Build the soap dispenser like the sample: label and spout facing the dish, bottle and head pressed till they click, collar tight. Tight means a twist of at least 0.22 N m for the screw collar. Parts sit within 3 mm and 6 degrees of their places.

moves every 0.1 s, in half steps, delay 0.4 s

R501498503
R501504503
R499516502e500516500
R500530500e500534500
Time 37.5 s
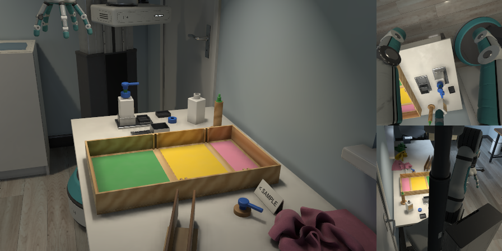C523 R390544566500600500574500567158t500410647i585472647m553573647r447573647l415472647e412424647

R502544501e500544500
R501552503e499546494
R501548503e499544497
R499542502e500542500
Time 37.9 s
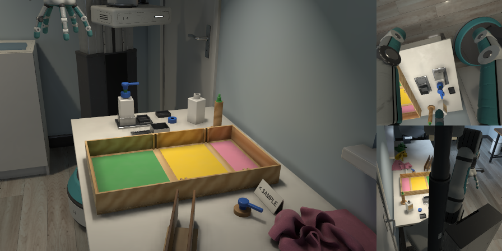C523 R390547566500600500574500567158t500410647i585472647m553573647r447573647l415472647e412425647

R499540502e500542500
R499540502e500542500
R502540501e500542500
R502536501e501540503
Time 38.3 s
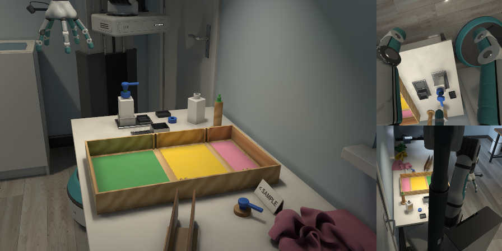C523 R390557566500600500574500567158t500410647i585472647m553573647r447573647l415472647e412435646

R501526503e502538508
R499512502e502522508
hold
hold
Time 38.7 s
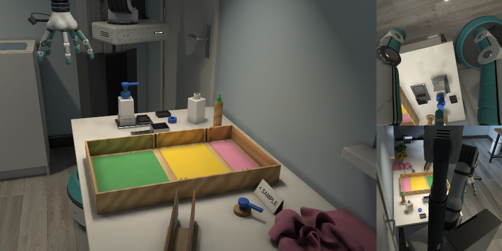C523 R390567566500600500574500567158t500410647i585472647m553573647r447573647l415472647e412444646

hold
hold
R515504510500498500500t500501500i499501500m499499500r501499500l501501500
R533510516500496500500t500505500i495502500m497496500r503496500l505502500
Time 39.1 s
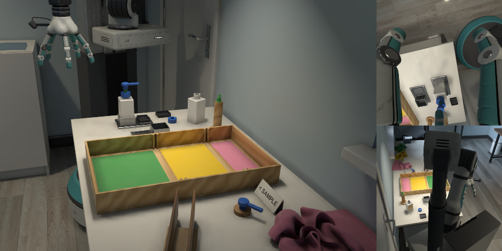C523 R390569566500600500574500567158t500410647i585472647m553573647r447573647l415472647e412449647

R552516526500494500500t500508500i492503500m495494500r505494500l508503500
R566522530500494500500t500510500i491503500m494492500r506492500l509503500
R575524535500492500500t500510500i490503500m494492500r506492500l510503500
R576524536500490500500t500508500i490503500m494491500r506491500l510503500
R576526536498490499500t500506500i490503500m494491500r506491500l510503500
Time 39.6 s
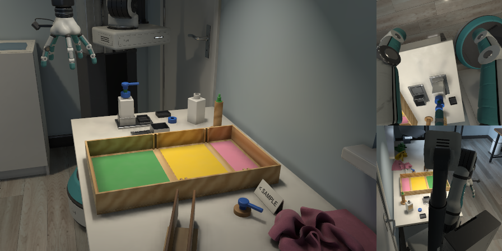C523 R393570567500600500573500568158t500412647i584473647m552571647r448571647l416473647e413448648

R576528536498490499500t500505500i490503500m494491500r506491500l510503500
R576526536501488498500t500506500i490503500m494491500r506491500l510503500
R576526536501488498500t500507500i490503500m494491500r506491500l510503500
R578526534500490500500t500508500i489503500m493491500r507491500l511503500
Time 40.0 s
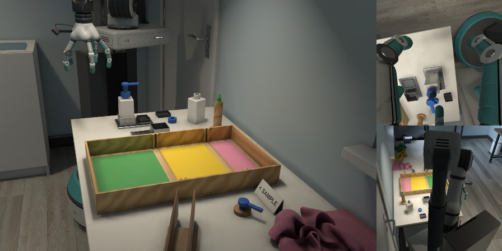C523 R408575574499600500569500573136t500424647i572477647m544561647r456561647l428477647e418447651

R576526536500490500500t500508500i489503500m493491500r507491500l511503500
R576526536501488498500t500508500i489504500m493491500r507491500l511504500
R575528535499488497500t500508500i489504500m493491500r507491500l511504500
R575532535499488497500t500508500i489504500m493490500r507490500l511504500
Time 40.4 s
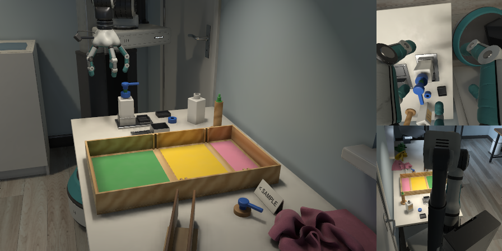C523 R425581582500600500562500578114t500431647i560480647m537551647r463551647l440480647e423446653

R573534534501488498500t500509500i489504500m493490500r507490500l511504500
R571538533501490498500t500510500i488504500m493490500r507490500l512504500
R567544533500490500500t500511500i488504500m493490500r507490500l512504500
R564550530500488500500t500511500i488504500m493490500r507490500l512504500
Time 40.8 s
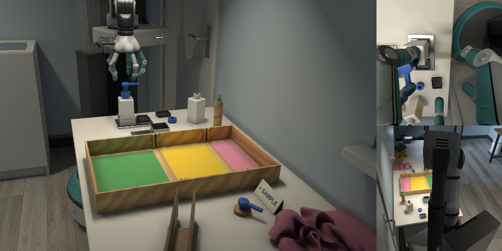C523 R440587589499600500557500582094t500440647i549484647m530542647r470542647l451484647e428446653

R560556528499488497500t500512499i488504499m493490499r507490499l512504499
R557560526499490497500t500512499i494502499m496495499r504495499l506502499
R552562526501492498500t500512499i495502499m497495499r503495499l505502499
R551560525501492498500t500511500i497501500l503501500
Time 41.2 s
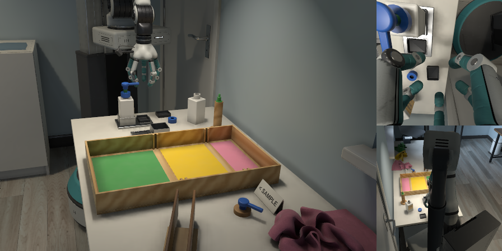C523 R458596597499600500549501587065t500452647i535489647m522530647r478530647l465489647e436449649

R547556523498492499500t500503499i493502498m496495498r504495498l507502498
R536544518498494499500t500516492i474508485m484478485r516478485l526508485
R525528513499496497500t500501500i500500501m500500501r500500501l500500501
R510512506501498498500t500501502i506498503l494498503
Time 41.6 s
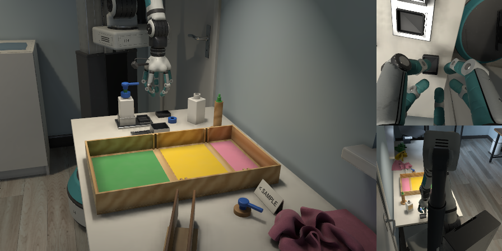C523 R470609603499600500542500591042t500467646i525492646m516521646r484521646l475492646e447455641

R501502503t500496505
R498498499t500505498i493502496m496494496r504494496l507502496
Rt500501501i502499501m501502501r499502501l498499501
hold
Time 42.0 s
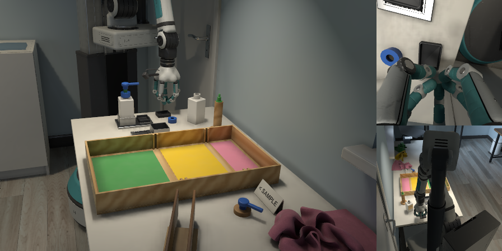C523 R479619606500600500538500593012t500480642i510496640m507509640r493509640l490496640e456462637

Rt500497502i507498503m504506503r496506503l493498503
R497498501t500499500
hold
R497498501
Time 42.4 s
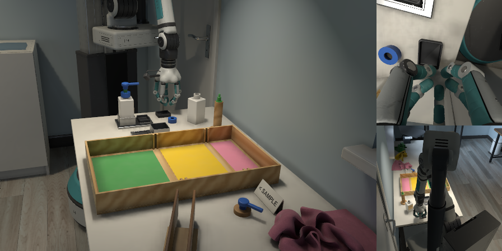C523 R479620607500600500537500593023t500478645i517494644m511515644r489515644l483494644e456462636

R497498501
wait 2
R500512500
R500526500
R498534499
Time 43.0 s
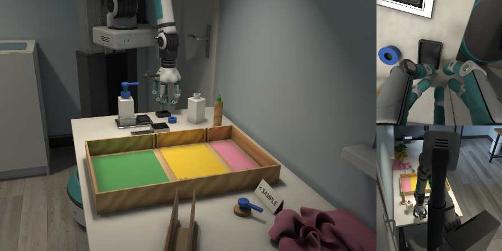C523 R479620607500600500537500593032t500476646i523492647m514519647r486519647l477492647e456462637

R498532499498500499500t500501500i498501500m499498500r501498500l502501500
R497524501t500502499i496501498m498497498r502497498l504501498
R499514502t500505498i492503496m495493496r505493496l508503496
R499506502t500499500i499500500m499500500r501500500l501500500
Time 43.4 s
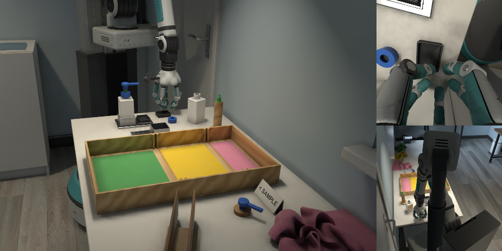C523 R479623606500600500537500593032t500476646i523492647m514519647r486519647l477492647e458464635

Rt500502499i497501499m498497499r502497499l503501499
Rt500504499i495502498m497495498r503495498l505502498
Rt500499501i501500501m501501501r499501501l499500501
Rt500501502i500500502m500500502r500500502l501500502
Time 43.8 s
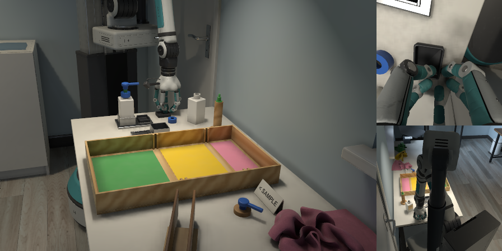C523 R479628606500600500537500593026t500478646i519494645m512516645r488516645l481494645e460468631

Rt500501502i500500503m500500503r500500503
Rt500504500i498501501l502501501
Rt500505500i495501500m497496500r503496500l504502500
Rt500505500i495502500m496495500r504495500l505502500
Ri495501500l505501500
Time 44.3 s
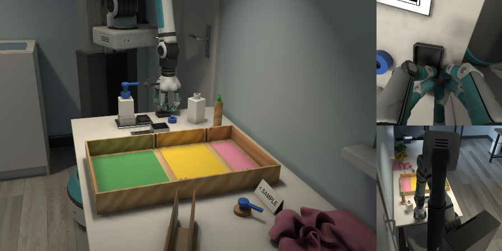C523 R479628606500600500537500593022t500479646i517495645m511514645r489514645l483495645e460469631

Rt500505501i494502500m496495500r504495500l506501500
Rt500499500i493502499m496495499r504495499l506501499
R497500501t500499500i492502499m495494501r505494501l507502499
Rt500499499i490502500m495493501r505493501l509502500
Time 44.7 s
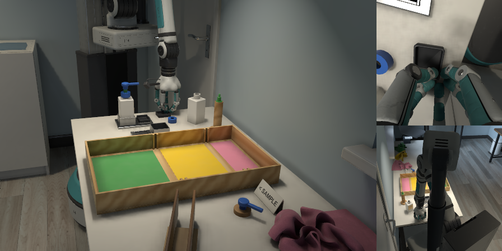C523 R479628606500600500537500593016t500484646i515495647m509512647r491512647l485496647e460468631

Rl510503500
Rt500505498i491502494m494492493r506492493l508502495
Rt500509496i487504489m492489489r509489489l512504490
Rt500510495i485505488m490487487r510487487l514505488
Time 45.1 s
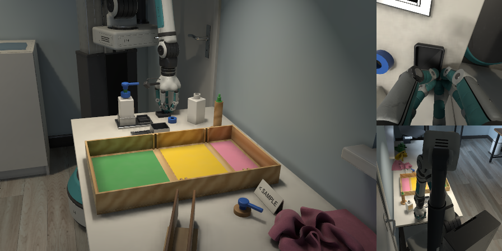C523 R479628606500600499537501593008t500485647i512497649m506509649r493509649l487497649e460468631

R497494501m491488489r509488489
R497484501i486505491l513504491
R500474500
R500468500
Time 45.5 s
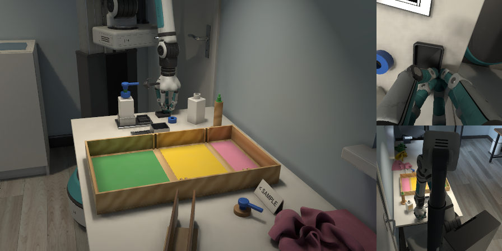C523 R479628606500600500537500593006t500485647i510496650m506507650r494507650l490496650e460468631

R497468501
R497474501
R498486499
R500494500
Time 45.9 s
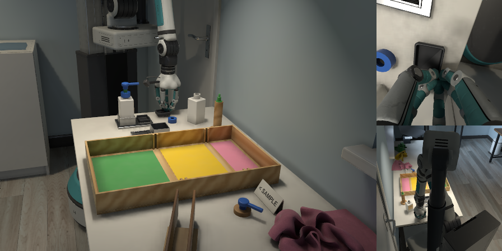C523 R479625606500600500537500593005t500486646i510497648m505507648r494507648l490497648e459466633

hold
hold
R497488486500536500500
R494476472500572500500
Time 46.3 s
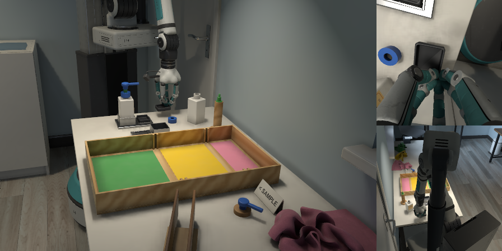C523 R479620606500600500537500593005t500486646i510497648m505507648r494507648l490497648e457463636

R493472465500592500500
R495472464499600502500
R495476464499602502500
R495478464500602500500
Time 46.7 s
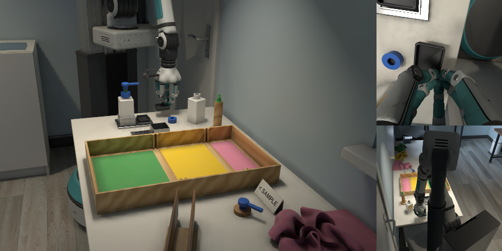C523 R479619604500600500553500585005t500486646i510497648m505507648r494507648l490497648e456462636

R493484465500602500500
R493490462500602500500
R493496462500602500500
R490498463502604501500
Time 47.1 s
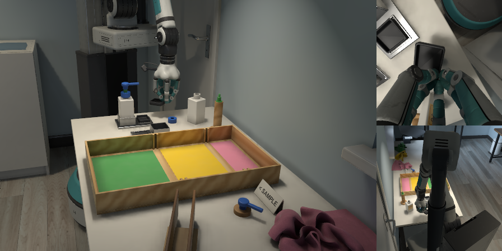C523 R478613597499600500596501527005t500486646i510497648m505507648r494507648l490497648e453461636

R492500464502604501500
R492500464500602500500
R491500466500602500500
R489500465500602500500
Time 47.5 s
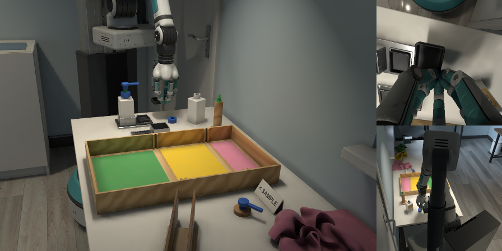C523 R477612588499600501588501453005t500486646i510497648m505507648r494507648l490497648e451462634

R489502465500602500500
R489502465501602498500
R486502465501604498500
R486500465501604498500
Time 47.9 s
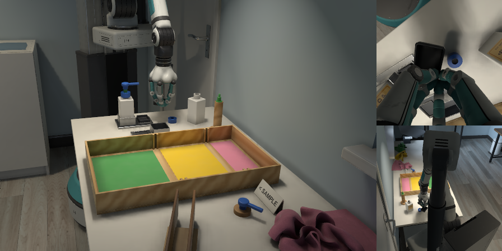C523 R476612582500600502540502408005t500486646i510497648m505507648r494507648l490497648e450464630

R486500465501602498500
R485500464500602500500
R482502465500602500500
R481502462498602499500
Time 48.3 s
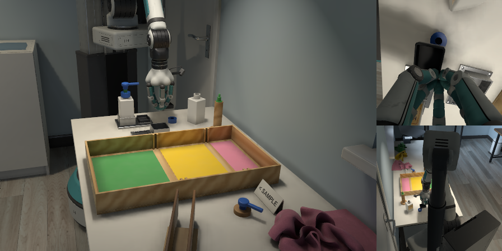C523 R473613573502600503456503410005t500486646i510497648m505507648r494507648l490497648e448467626

R478502463498602499500
R475502461498600499500
R467502458498584499500
R459502456498562499500
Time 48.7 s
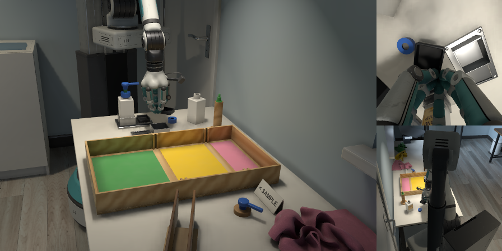C523 R471613566504600501410504456005t500486646i510497648m505507648r494507648l490497648e445469622

R442506457498534499500
R431512459
R444522472
R465526488
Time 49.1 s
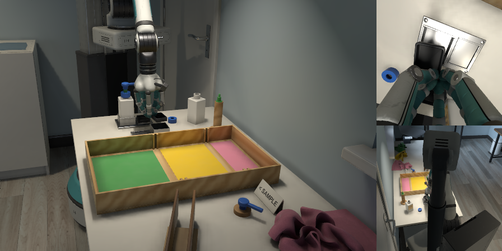C523 R464614556504600497405505530005t500486646i510497648m505507648r494507648l490497648e443472619

R485518498500500500500
hold
hold
hold
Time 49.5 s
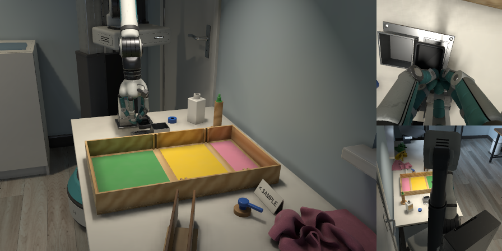C523 R453618548504600496408505539005t500486646i510497648m505507648r494507648l490497648e437476614

hold
hold
hold
R501498503
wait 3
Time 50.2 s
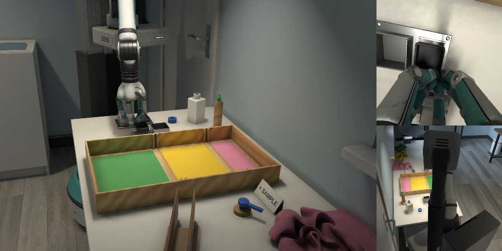C523 R451620548504600496408505540005t500486646i510497648m505507648r494507648l490497648e436477612

R499510502
R499520502
R501522503
R500518500
R500514500
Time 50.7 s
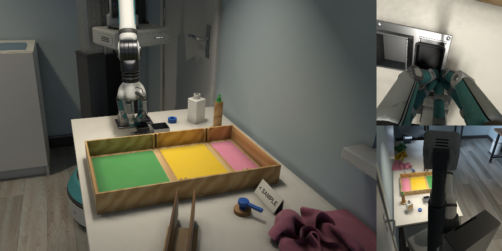C523 R452620548504600496408505540005t500486646i510497648m505507648r494507648l490497648e436477612

R499510502
R499506502
R499506502m492489492r509489492l513504492
Rt500504497i492502494m495494494r505494494l508503494
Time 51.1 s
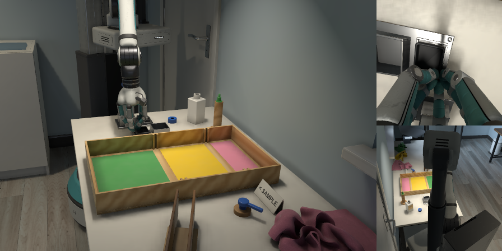C523 R452625548504600497408505540005t500486646i510497648m505507648r494507648l490497648e437480610

Rt500498499i503499497m502503497r499503497l498499497
Rt500493500i510497499m507509499r494509499l491497499
Rt500493501i510497500m507509500r494509500l491497500
Rt500494501l491497502
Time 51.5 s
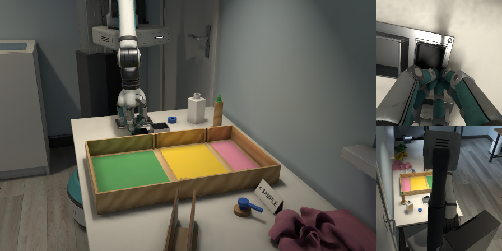C523 R452626548504600496408505540005t500486646i509497648m505507648r494507648l490497647e437481610

Rt500498500i507497501l493498502
Ri503499501r499502500
Rl499500500
Rt500500501
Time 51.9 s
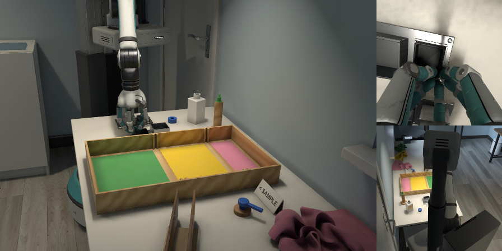C523 R452626548504600496408505540022t500480646i516495646m511515646r489514647l484495645e437482609

Ri499500500
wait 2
R499492502t500498500i501500500m501501500r499501500l499500500
R499484502t500493500i505499500m503504500r497504500l496499500
R500472500t500491500i508497500m505507500r495507500l493498500
R500464500l493497500
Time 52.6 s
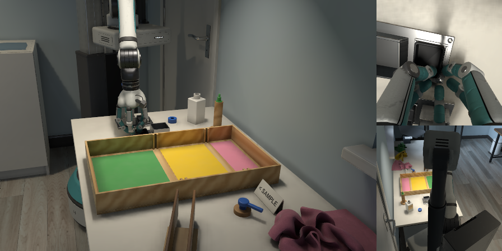C523 R452626548504600496408505540026t500479647i520493647m512517647r488517647l479493647e437482609

R499466502i505498500l495498500
R499474502
R499486502
hold
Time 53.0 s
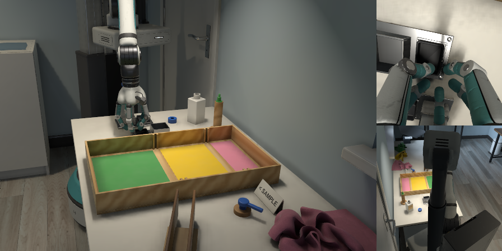C523 R452623548504600496408505540037t500472647i525492647m515521647r485521647l475492646e436480611

hold
R520488503500496500500
R542478505502494501500
R566470511502490501500
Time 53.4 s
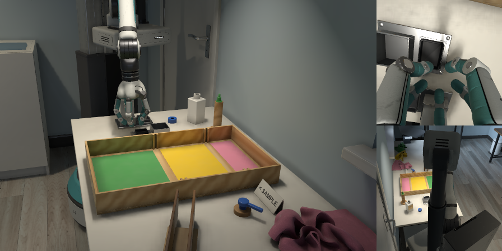C523 R452618548504600497408505540044t500470647i528491647m517524647r483524647l472491646e436477613

R582466516502486501500
R591462521500484500500
R591460529500482500500
R588460536501482503500
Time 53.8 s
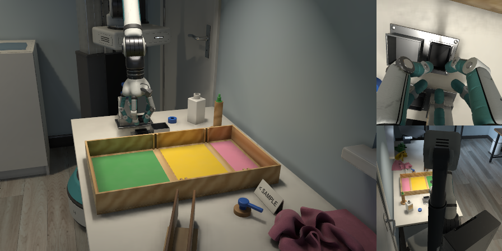C523 R458616548504600497407504537044t500470647i528491647m518524647r483524647l472491646e438476614

R584462543501482503500
R580462550502482501500
R575462557502482501500
R571462563502482501500
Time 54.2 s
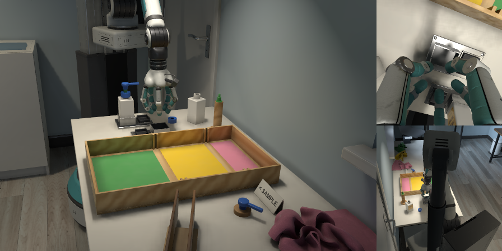C523 R477608554503600498403503525044t500470647i528491647m518524647r483524647l472491646e446472620

R565466569502482501500
R558474574502484501500
R552484575502486501500
R539496562502488501500
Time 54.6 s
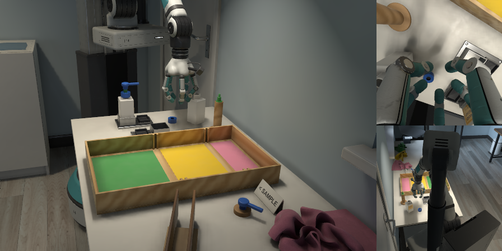C523 R494600565501600499401501512044t500470647i528491647m518524647r483524647l472491646e454468628

R525504544
R511504524501496498500
hold
hold
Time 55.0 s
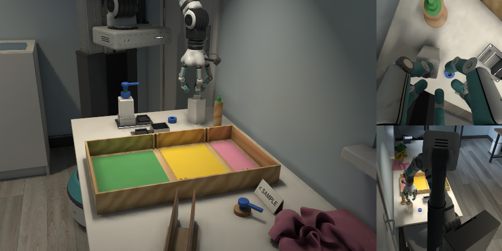C523 R507595581500600499400500500044t500470647i528491647m518524647r483524647l472491646e458463637

hold
hold
hold
R497498498
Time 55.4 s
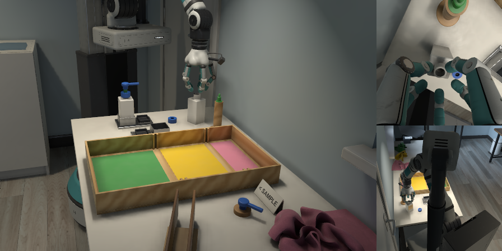C523 R509596585500600500400500497044t500470647i528491647m518524647r483524647l472491646e460462640

hold
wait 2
R497510501
R497524501
R497530501
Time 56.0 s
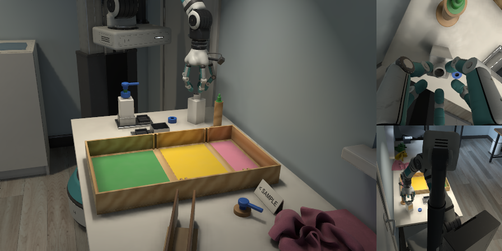C523 R509596585500600500400500497044t500470647i528491647m518524647r483524647l472491646e460462639

R497526501t500502500i498501500m499499500r501499500l501501500
R497518501t500504498i496502498m497496498r503496498l504501498
R497512501t500509496i488504495m492489494r507490495l511504495
R497506501t500501500i499500500m500499500r500499500l501500500
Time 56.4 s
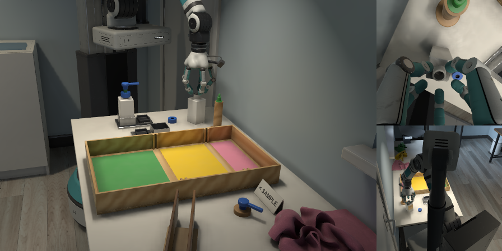C523 R509600585500600500400500497044t500470647i528491647m518524647r483524647l472491646e461464638

Rt500498501i503499501
Ri506498503m504505503
Rt500500501i501500501m500501501r500501501l498499501
Rt500504501i497501501m497497501r503497501l503501501
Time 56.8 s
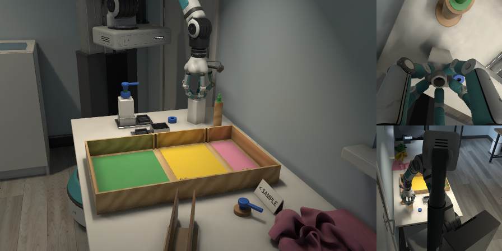C523 R509604585500600500400500497031t500476644i522493644m513518644r487519644l478493644e462466636

Ri496501500m497496500
Rt500505500i495501500m497496500r503496500l504501500
Rt500506500i495502500m496495500r504495500l505502500
Rt500506500i495502500m497495500r503495500l505502500
